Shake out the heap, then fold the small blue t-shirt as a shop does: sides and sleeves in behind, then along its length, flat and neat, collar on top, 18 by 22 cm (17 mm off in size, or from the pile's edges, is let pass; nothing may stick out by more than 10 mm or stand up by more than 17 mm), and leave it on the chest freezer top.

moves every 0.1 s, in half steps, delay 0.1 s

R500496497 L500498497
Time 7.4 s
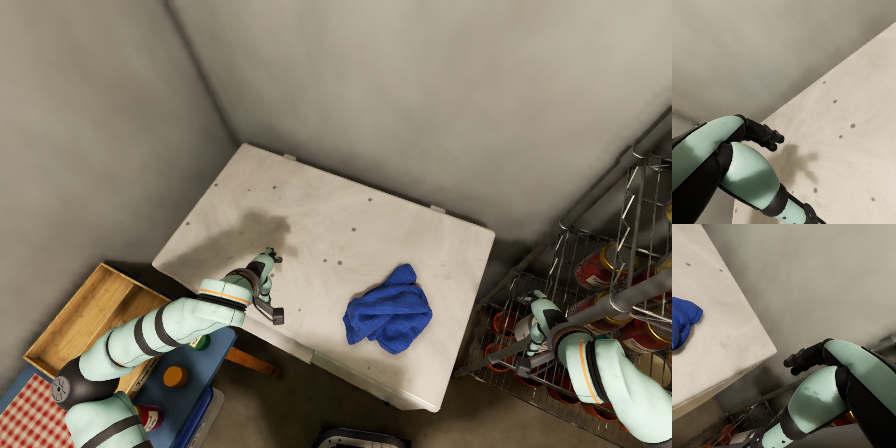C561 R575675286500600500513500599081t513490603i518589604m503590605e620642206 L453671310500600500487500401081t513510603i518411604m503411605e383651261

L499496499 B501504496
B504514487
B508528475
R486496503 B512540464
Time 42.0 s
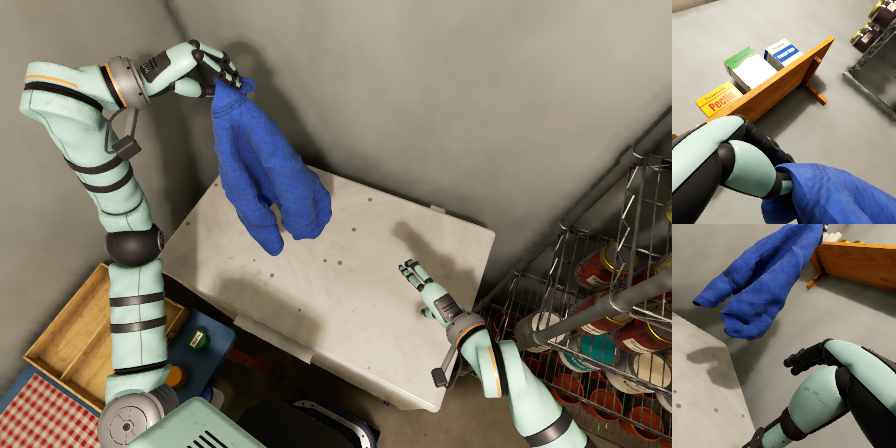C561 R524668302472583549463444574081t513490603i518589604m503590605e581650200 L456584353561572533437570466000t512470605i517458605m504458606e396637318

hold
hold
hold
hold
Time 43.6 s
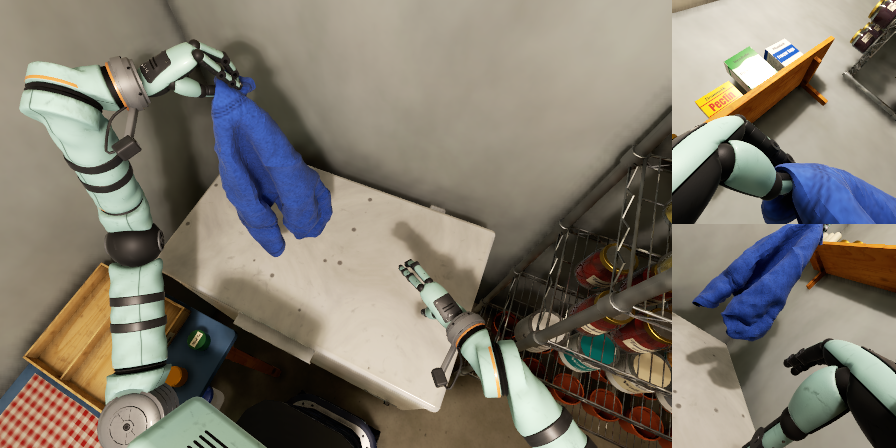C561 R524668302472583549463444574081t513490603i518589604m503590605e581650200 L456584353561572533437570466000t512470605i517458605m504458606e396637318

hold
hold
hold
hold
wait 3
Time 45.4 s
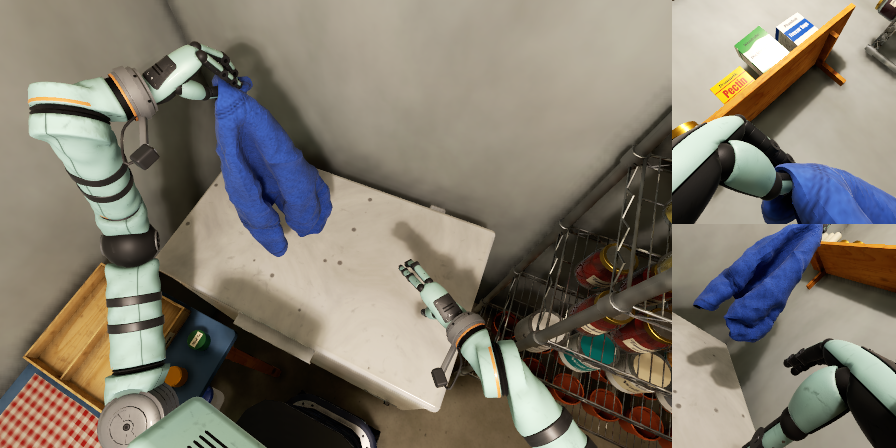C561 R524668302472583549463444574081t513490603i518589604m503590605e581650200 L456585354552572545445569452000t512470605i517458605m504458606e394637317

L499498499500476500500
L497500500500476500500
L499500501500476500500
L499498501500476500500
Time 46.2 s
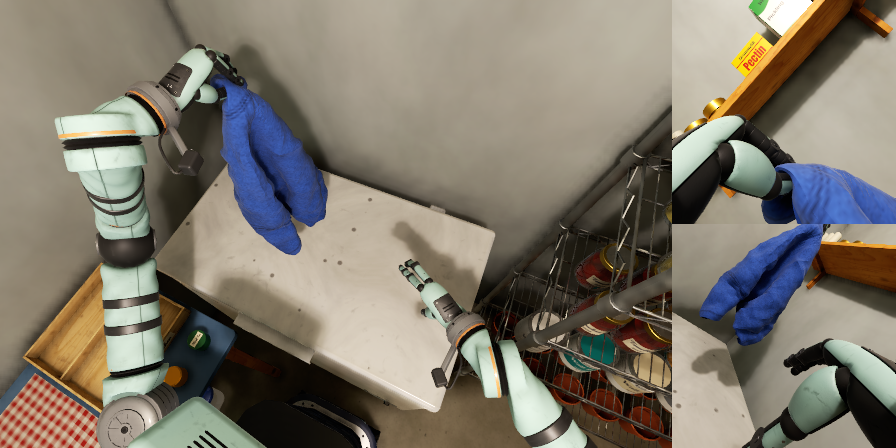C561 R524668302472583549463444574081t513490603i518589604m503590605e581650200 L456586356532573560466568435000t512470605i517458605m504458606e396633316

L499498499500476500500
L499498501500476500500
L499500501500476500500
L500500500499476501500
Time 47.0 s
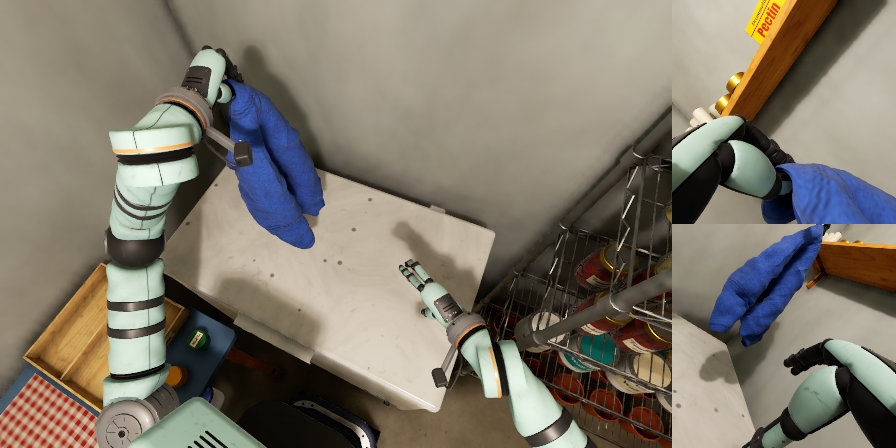C561 R524668302472583549463444574081t513490603i518589604m503590605e581650200 L456587358508574567492567427000t511470605i517459605m504458606e404628313

L499498501500480500500
L497498500500486500500
hold
L497498497500498500500
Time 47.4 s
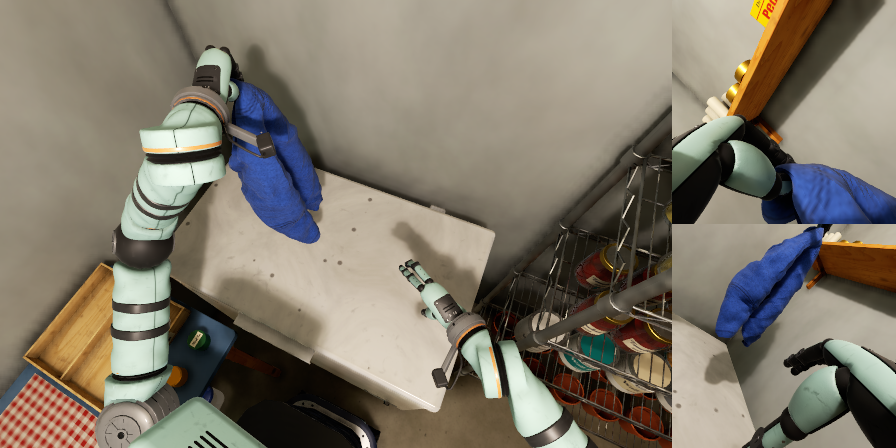C561 R524668302472583549463444574081t513490603i518589604m503590605e581650200 L456587359498574567503567426000t511470605i517459605m504458606e408626312

hold
hold
hold
hold
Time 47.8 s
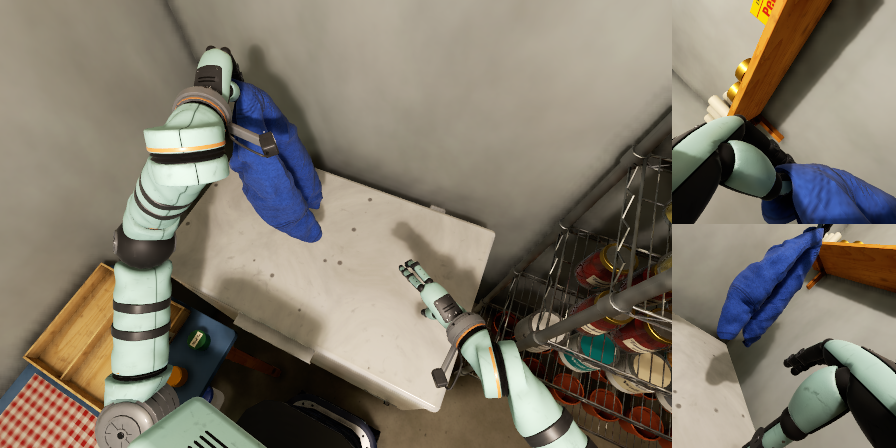C561 R524668302472583549463444574081t513490603i518589604m503590605e581650200 L456587359497574567503567426000t511470605i517459605m504458606e409626312

hold
L494498497
hold
hold
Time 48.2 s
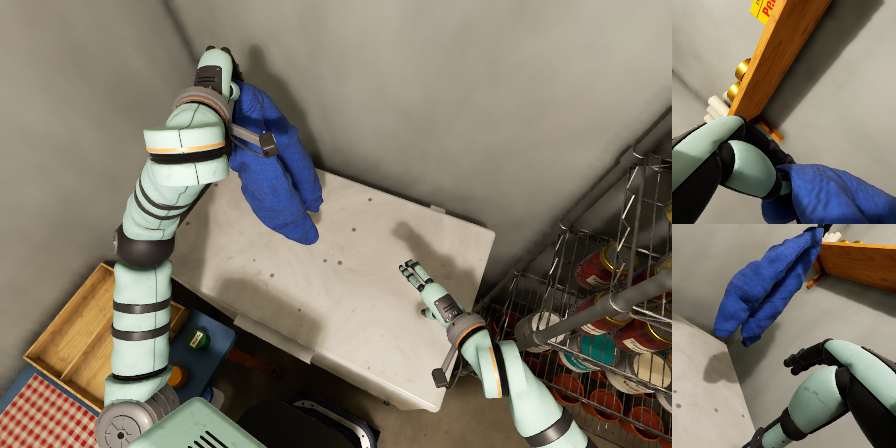C561 R524668302472583549463444574081t513490603i518589604m503590605e581650200 L455587359497574567503567426000t511470605i517459605m504458606e408626312

hold
hold
R496496499501500501500
R493494499499502507500
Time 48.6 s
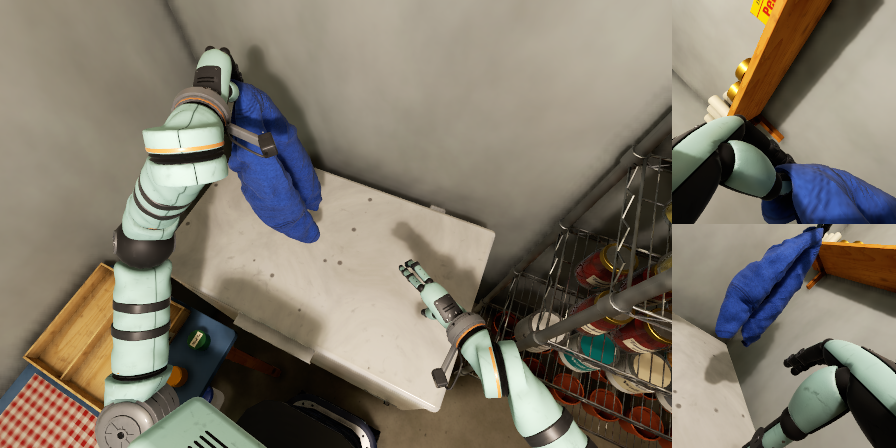C561 R524668302472583549463444574081t513490603i518589604m503590605e581650200 L455587359497574567503567426000t511470605i517459605m504458606e408626312

R486490498495502514500
R480486498495502523500
R474482498492502531500
R469478495487502540500e500504511
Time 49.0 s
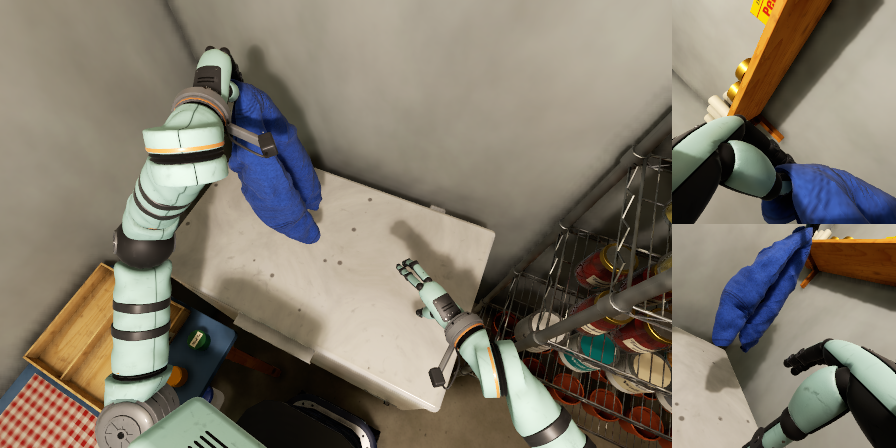C561 R522667302464580547470442576081t513490603i518589604m503590605e581650200 L455587359497574567503567426000t511470605i517459605m504458606e408626312

R465472497483502550500e500500511
R462466497481504559500
R460460496477504566500
R459454494473502573500
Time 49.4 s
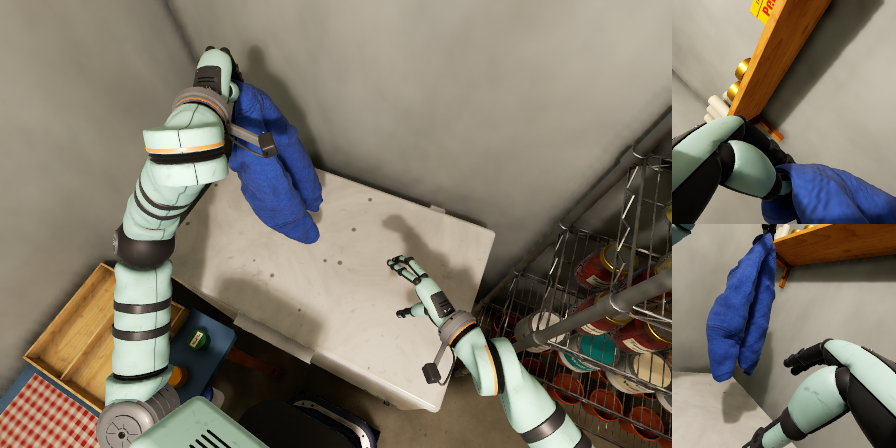C561 R514661301437567538493446584081t513490603i518589604m503590605e581650202 L455588359497574567503567426000t511470605i517459605m504458606e409627312

R460448496468500580500
R465444497463498586500
R470440499458496592500
R477438501455494598500
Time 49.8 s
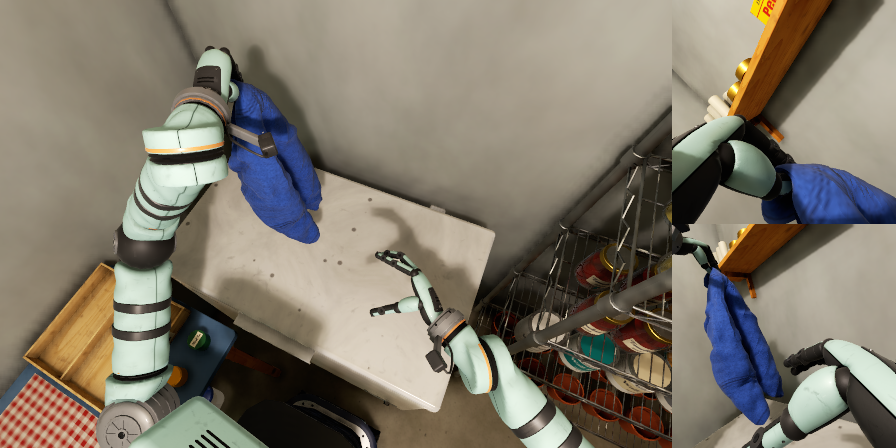C561 R505649300407528525518474595081t513490603i518589604m503590605e581651205 L455587359497574567503567426000t511470605i517459605m504458606e409627312

R484438502451492602500
R492440506447490606500e499508524
R500444511443486611500e497504527
R509450514438482615500e497508527
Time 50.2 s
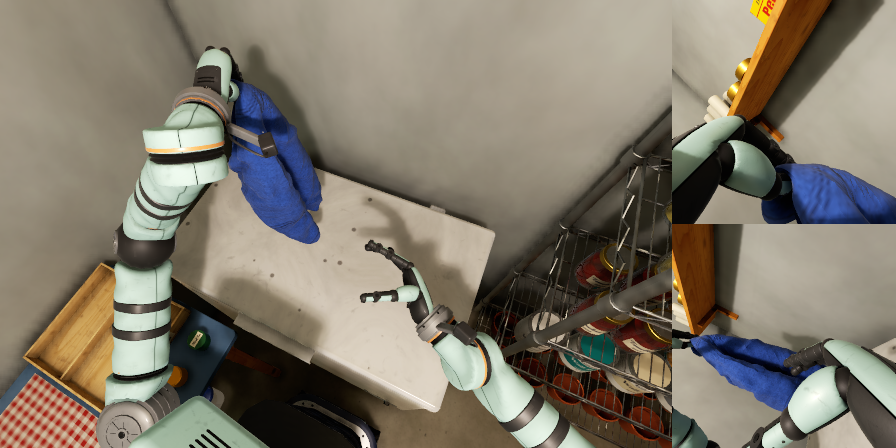C561 R502633301410463522512527595081t513490603i518589604m503590605e580653210 L455587359497574567503567426000t511470605i517459605m504458606e409627312

R513460518437478617500e497508527
R519472523436476618500e498510526
R521484525436474621500e497512527
R519498523436472624500e495508526
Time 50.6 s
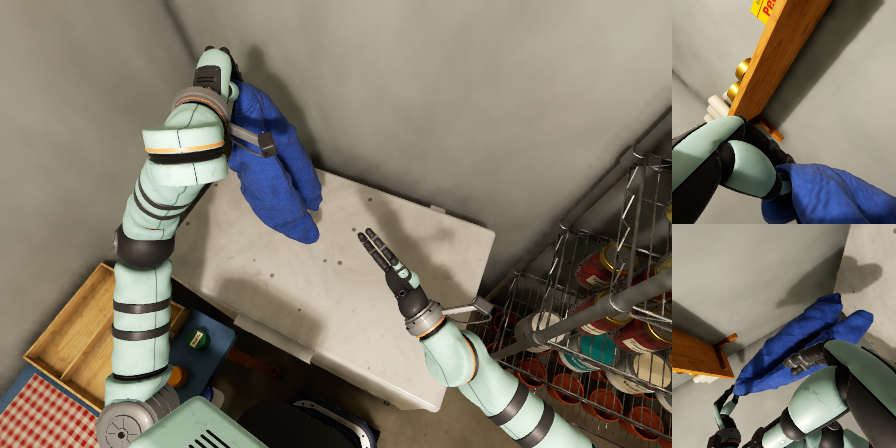C561 R507623306461419543456558569081t513490603i518589604m503590605e580654215 L455587359497574567503567426000t511470605i517459605m504458606e409627312

R515506522437470622500e494510527
R509516522439470624500e496510524
R504526523442472623500e495508526
R498530520443472622500e492506526
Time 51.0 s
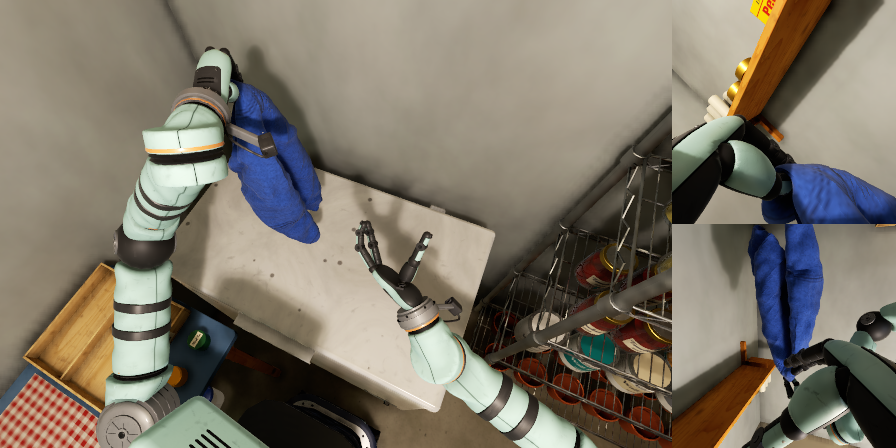C561 R513626313518442579406515532081t513490603i518589604m503590605e579655220 L455588359497574567503567426000t511470605i517459605m504458606e409627312

R492534514446474622500e494508524
R488534510450478620500e494510524
R483534506451480616500e492510523
R480534503454484613500e494510521
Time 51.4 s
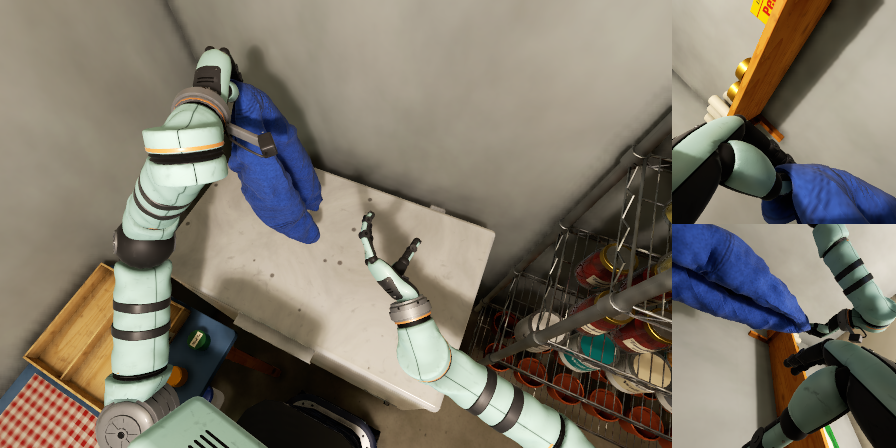C561 R512636318525506597423441524081t513490603i518589604m503590605e577657225 L455588359497574567503567426000t511470605i517459605m504458606e408627312

R477532501457490610500e492508523
R477528498459494605500e494510521
R479524496463498597500e493506519
R480526495465502593500e493508519
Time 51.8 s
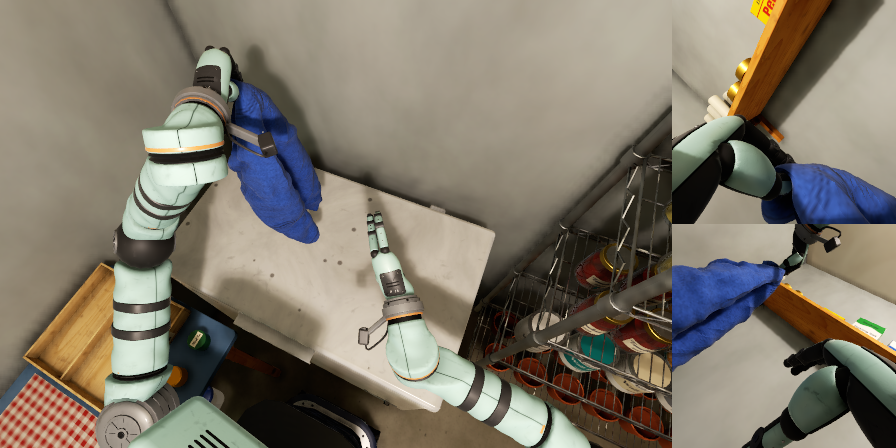C561 R507645318493548587485413547081t513490603i518589604m503590605e575659229 L455587359497574567503567426000t511470605i517459605m504458606e408626312

R481522493467504587500e493506516
R484520493470506579500e495508514
R484518493474508572500e492502514
R487518493475510564500e493504513
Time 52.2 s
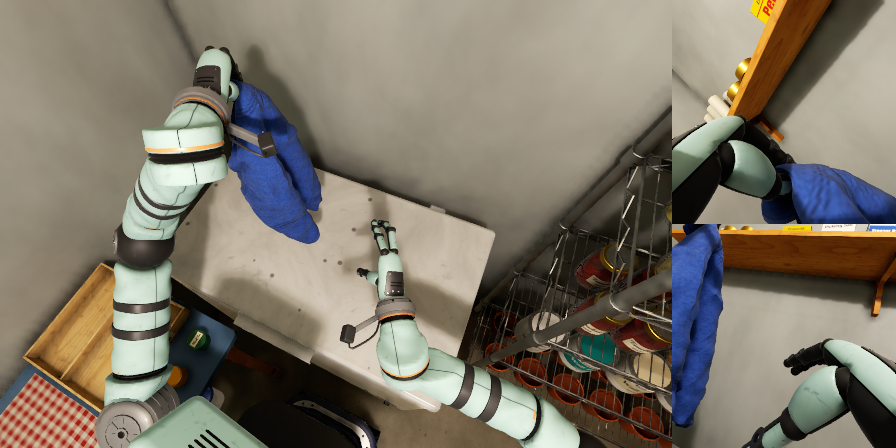C561 R502651317459554574539437567081t513490603i518589604m503590605e574660233 L455587359497574567503567426000t511470605i517459605m504458606e408626312

R490514493478512556500e492504514
R491514492480512550500e495506511
R493512493483510542500e495502509
R494510495484510534500
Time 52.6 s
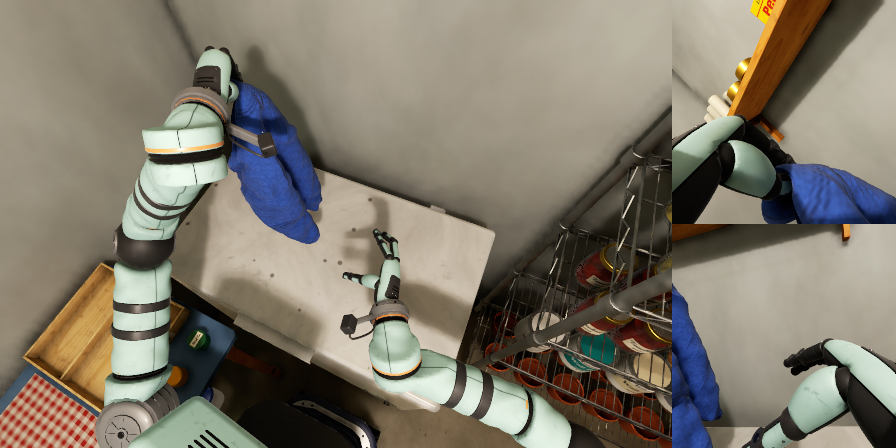C561 R500655316443545569565474571081t513490603i518589604m503590605e573660235 L455588359497574567503567426000t511470605i517459605m504458606e408627312

R494506495487508529500
R496504496491506522500
R498502496495506514500
R498500496
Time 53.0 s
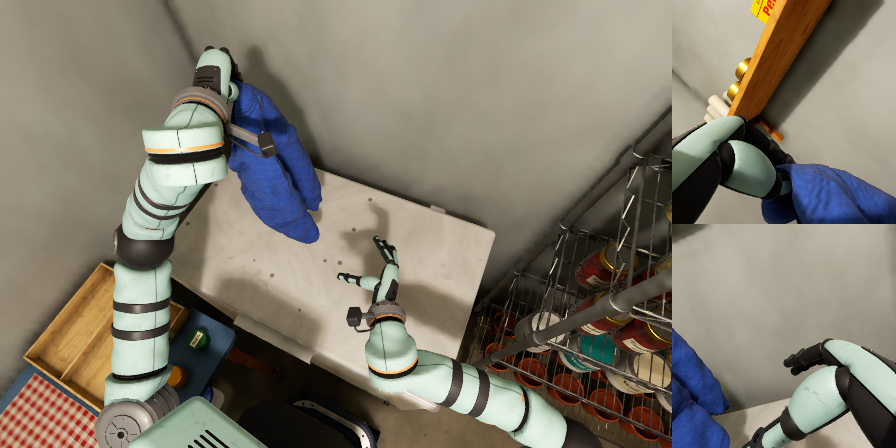C561 R498657315438539568573497569081t513490603i518589604m503590605e572661237 L455587359497574567503567426000t511470605i517459605m504458606e408626312

R497498497499500501500
hold
hold
hold
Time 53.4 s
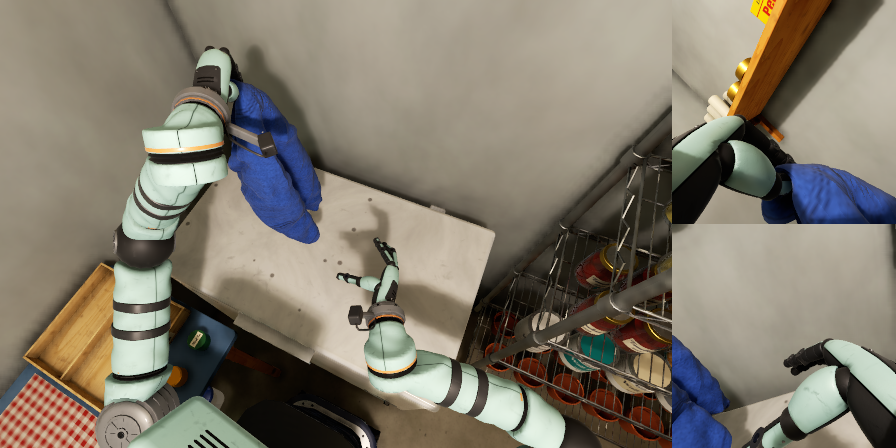C561 R498658315437538568574500568081t513490603i518589604m503590605e572661237 L455587359497574567503567426000t511470605i517459605m504458606e408626312

hold
R498496496
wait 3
R494494503500502500500 L498496496500494500500
R489494506499506499500e484506526 L500496497500490500500
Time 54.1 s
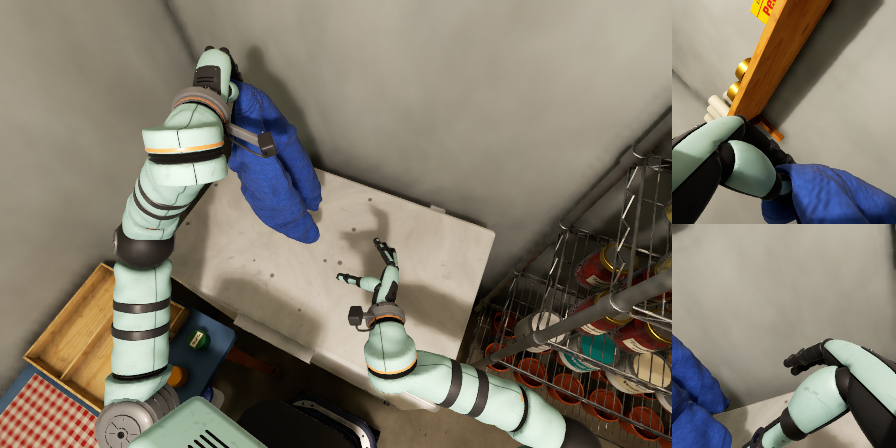C561 R498658315438538568574500567081t513490603i518589604m503590605e572661237 L455587359496574567504567426000t511470605i517459605m504458606e408626312

R485492510496508496500e476528543 L500498497500484500500
R483490515493508496500e465548555 L500498497500480500500
R482492516493510496500e454556561 L500498497500478500500
R482492516494512495500e445558561 L501496496500476500500i499515493
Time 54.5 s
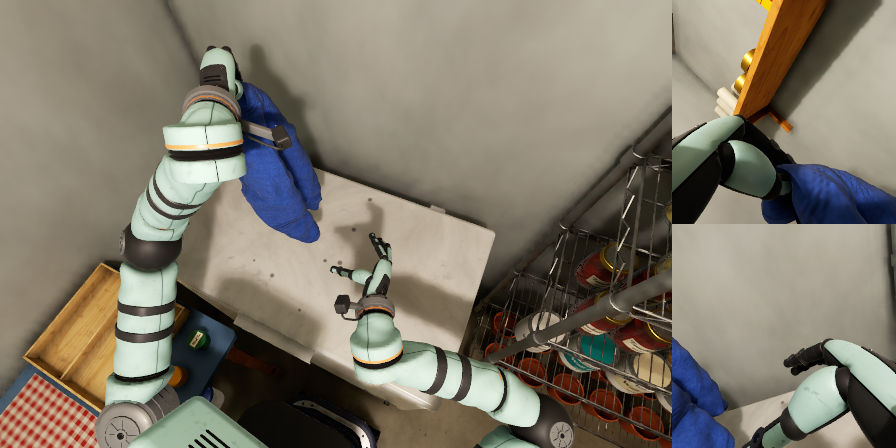C561 R496656318442542570578501563081t513490603i518589604m503590605e566666245 L455587359488574566513567427000t511470605i517459605m504458606e413625311

R481490515496512496500e437560559 L500496497501476499500
R481490515494510497500e430560555 L501498496501478499500
R482490516493510496500e422556550 L500498494500478500500
R482490516494510495500e418550544 L500498497500476500500
